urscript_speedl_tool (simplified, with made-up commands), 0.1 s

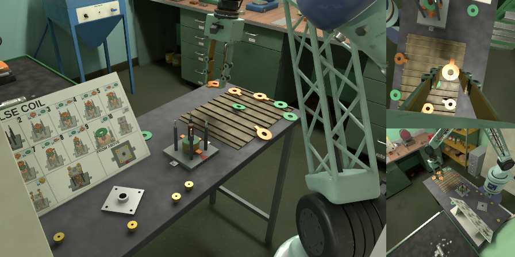R 90 549 1172, -12 99 -9, -74 -3 67, 56. Base. Camera 693, 0 55 83, 100 0 0

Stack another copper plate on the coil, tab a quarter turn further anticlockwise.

speedl(in_tool([0.184, -0.077, -0.027, -0.01, -0.14, 0.01]), a=5)
rq_move(189)
set_base([0.000, 0.000, 0.00])
